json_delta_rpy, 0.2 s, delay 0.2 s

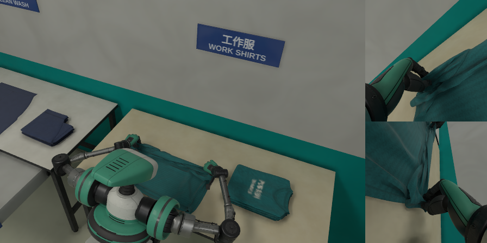R 605 -249 842, 52 -8 -85, 29 95 9, 0, tips 14 37 125, 22 52 126, 2 50 127, -13 48 122, -28 49 109. L 601 270 851, 45 1 -89, -89 -1 -45, 0, tips 17 -39 125, 22 -54 127, 7 -51 126, -13 -47 122, -28 -49 109. Base. Camera -635 -620 2336, 69 32 -65, 44 -90 2

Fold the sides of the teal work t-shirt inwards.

{"right": {"position": {"x": 0.7, "y": -0.3, "z": 0.3}}, "left": {"position": {"x": 1.1, "y": 0.2, "z": 0.8}}}
